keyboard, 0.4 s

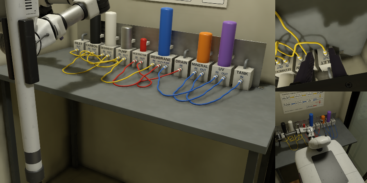R -386 343 1623, 26 86 43, -86 0 51, 30. Base. Camera 479, 1 36 93, 100 -4 0

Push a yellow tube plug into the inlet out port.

> a5 r4 s10
